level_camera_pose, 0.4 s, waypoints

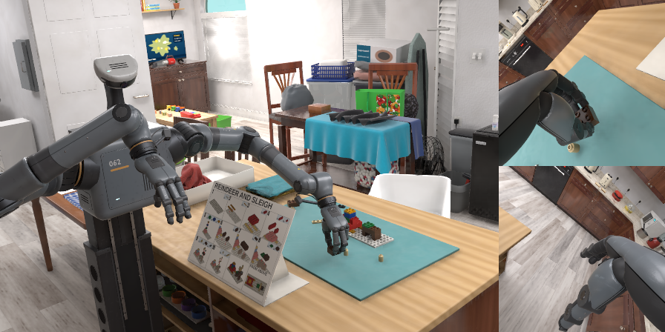R -225 453 1151, 0 100 0, 63 0 -78, 96, tips 17 -13 122, 29 106 123, 6 107 125, -18 107 121. L 221 796 1567, 0 100 0, -41 0 91, 26, tips 17 -25 123, 25 -67 125, 6 -67 124, -13 -40 61. Base. Camera 862, -2 30 95, 100 8 0
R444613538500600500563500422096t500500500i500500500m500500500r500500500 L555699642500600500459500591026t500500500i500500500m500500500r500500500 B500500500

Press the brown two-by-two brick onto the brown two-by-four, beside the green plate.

L563696648500600500433500575011t503473491i499515496m500513495r500499496
